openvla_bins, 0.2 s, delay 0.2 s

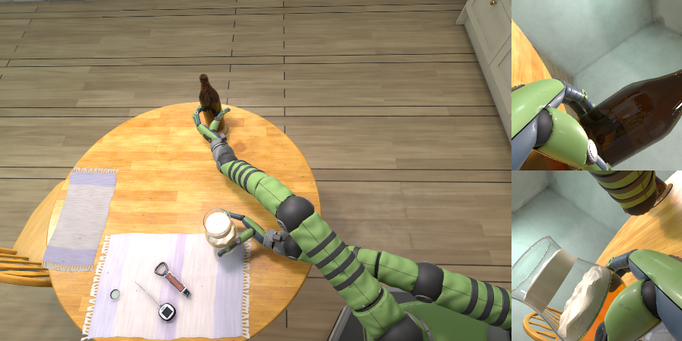R -120 216 1110, -95 31 -9, -31 -82 48, 94, tips 14 -11 146, 23 101 144, 6 96 144. L -156 -237 1330, 21 -84 49, 98 17 -13, 79, tips 14 7 145, 22 -87 144, 5 -87 144. Camera 1152, -5 -49 -87

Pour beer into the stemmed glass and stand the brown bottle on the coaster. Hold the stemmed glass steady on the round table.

128 128 128 128 128 128 172 128 128 128 128 128 128 128 128 128 128 128 128 128 128 128 136 128 128 128 128 128 128 128 128 128
